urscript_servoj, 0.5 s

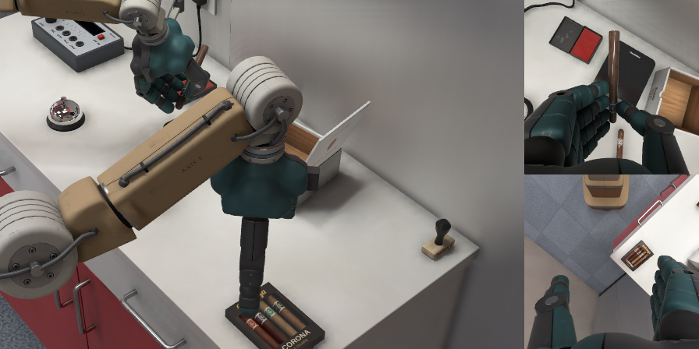R joints 81 -9 44 13 -117 -57, 625 71 350, 0 0 -100, 0 100 0, 156, tips 0 -96 181, 43 93 184, 14 93 184, -14 93 184, -43 93 184. L joints -1 70 90 -128 75 -14, 435 697 156, 22 31 -93, 95 -29 13, 11, tips 0 22 180, 43 -15 184, 14 -15 184, -14 -15 184, -43 -15 184. Torso joints 702. Camera 647 -777 1239, -2 75 -66, 100 6 5
servoj([1.4071, -0.1604, 0.7727, 0.2231, -2.0496, -0.9985]) # right
rq_move(0) # right
set_thumb([0.000, -0.096, 0.181]) # right
set_index([0.043, 0.093, 0.184]) # right
set_middle([0.014, 0.093, 0.184]) # right
set_ring([-0.014, 0.093, 0.184]) # right
set_little([-0.043, 0.093, 0.184]) # right
servoj([-0.0262, 1.2285, 1.5686, -2.2419, 1.3175, -0.2395]) # left
rq_move(237) # left
set_thumb([0.000, 0.022, 0.180]) # left
set_index([0.043, -0.015, 0.184]) # left
set_middle([0.014, -0.015, 0.184]) # left
set_ring([-0.014, -0.015, 0.184]) # left
set_little([-0.043, -0.015, 0.184]) # left
set_torso([0.702])

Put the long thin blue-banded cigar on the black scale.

servoj([1.4000, -0.1618, 0.7881, 0.2194, -2.0568, -0.9977]) # right
servoj([0.5019, 1.0791, 0.9876, -2.2828, 1.6090, -0.6850]) # left
rq_move(255) # left
set_thumb([0.000, 0.016, 0.178]) # left
set_index([0.043, -0.012, 0.183]) # left
set_middle([0.014, -0.012, 0.183]) # left
set_ring([-0.014, -0.012, 0.183]) # left
set_little([-0.043, -0.012, 0.183]) # left
